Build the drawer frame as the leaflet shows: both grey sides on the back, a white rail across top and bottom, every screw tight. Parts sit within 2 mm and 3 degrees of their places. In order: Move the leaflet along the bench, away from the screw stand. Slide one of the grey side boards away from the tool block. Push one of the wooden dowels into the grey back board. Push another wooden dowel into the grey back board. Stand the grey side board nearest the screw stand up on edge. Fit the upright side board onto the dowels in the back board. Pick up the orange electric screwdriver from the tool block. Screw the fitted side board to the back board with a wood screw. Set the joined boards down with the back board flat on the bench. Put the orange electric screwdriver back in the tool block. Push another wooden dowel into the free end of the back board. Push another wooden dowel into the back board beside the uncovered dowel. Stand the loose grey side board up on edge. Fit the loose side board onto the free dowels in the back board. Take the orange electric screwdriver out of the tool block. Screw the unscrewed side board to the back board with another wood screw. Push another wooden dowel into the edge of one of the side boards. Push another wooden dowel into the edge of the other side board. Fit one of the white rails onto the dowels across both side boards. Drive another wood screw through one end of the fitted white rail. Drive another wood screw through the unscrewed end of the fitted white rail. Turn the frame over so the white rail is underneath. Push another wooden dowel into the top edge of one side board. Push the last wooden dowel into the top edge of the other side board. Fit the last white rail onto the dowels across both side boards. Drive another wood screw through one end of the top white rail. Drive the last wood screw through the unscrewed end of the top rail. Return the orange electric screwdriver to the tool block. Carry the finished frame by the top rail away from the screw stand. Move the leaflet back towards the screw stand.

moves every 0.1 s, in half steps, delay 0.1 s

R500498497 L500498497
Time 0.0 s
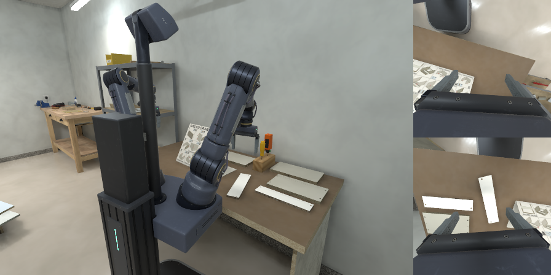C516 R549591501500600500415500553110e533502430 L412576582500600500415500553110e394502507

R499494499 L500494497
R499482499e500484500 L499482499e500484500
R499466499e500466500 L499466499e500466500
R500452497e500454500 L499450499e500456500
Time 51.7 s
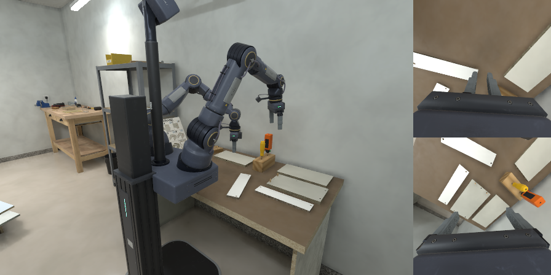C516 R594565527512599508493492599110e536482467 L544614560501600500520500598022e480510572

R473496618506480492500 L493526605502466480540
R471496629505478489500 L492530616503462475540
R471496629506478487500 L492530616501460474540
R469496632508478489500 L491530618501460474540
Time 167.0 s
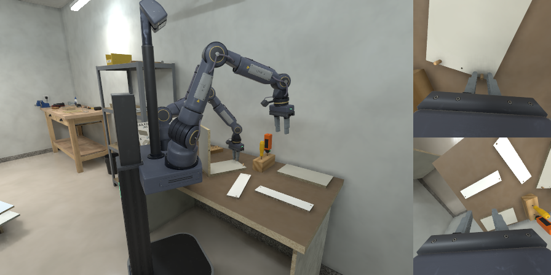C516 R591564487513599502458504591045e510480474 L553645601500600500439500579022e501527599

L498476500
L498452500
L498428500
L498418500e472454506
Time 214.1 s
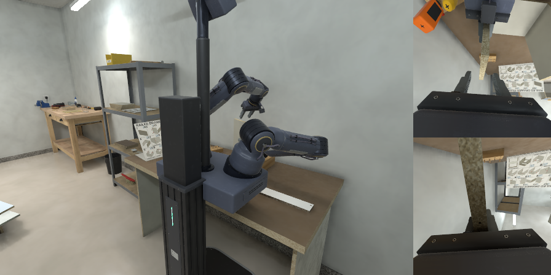C516 R559602589463496593407501463017e627579477 L562563580476576560407500462050e532505481

hold
L494498501
hold
L494498501
hold
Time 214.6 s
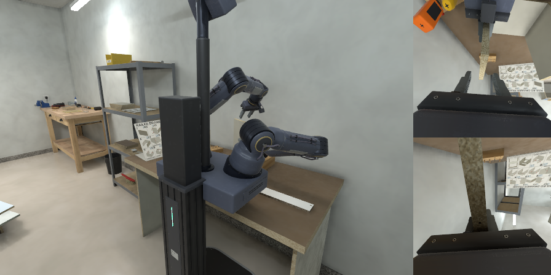C516 R559602589463496593407501462017e627579477 L562563581476577560407500462050e532505481

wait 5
R497502500
R496508499
R497514498
R497518498
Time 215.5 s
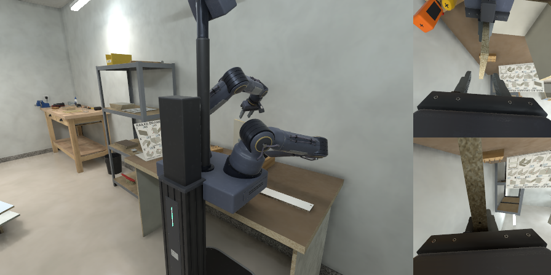C516 R558603589462496593407501462017e627580477 L562563581476577560407500462050e532505481

R498524499
R497528498
R497528498
hold
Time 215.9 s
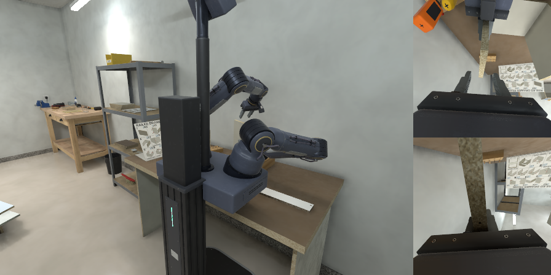C516 R559604589462496593407500462017e626581477 L562563580476577560407500462050e533505481

hold
L494516513
L488534524
L484550536
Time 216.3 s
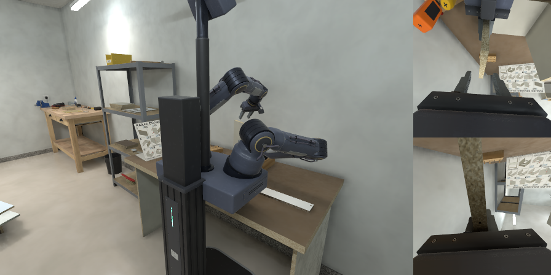C516 R559605589462496593407500462017e626581477 L561565582476576560408500462050e533505482

L485556538500500500486
L484556540
L484548536
L486538530
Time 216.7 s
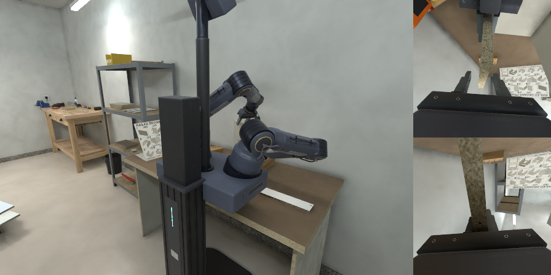C516 R559605589462496593407500462017e626581477 L558577590475576560408500462050e539508488

L488530524
L492516514
hold
hold
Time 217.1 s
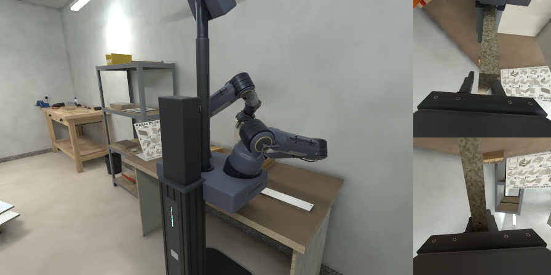C516 R559605589462496593407500462017e626581477 L556582594476576560408500462036e542510492

L497498500500500500464
hold
hold
hold
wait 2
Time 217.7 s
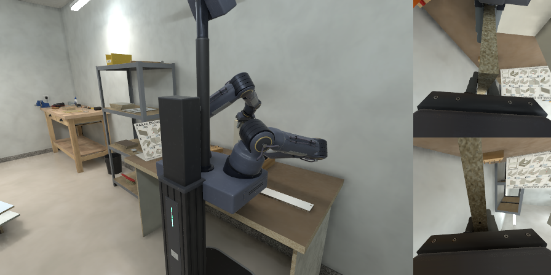C516 R559605589462496593407500462017e626581477 L556582594475576560408500462016e542510492

L498500499
R497528498 L498506499
R497532498 L497514500
R497536498 L499520502
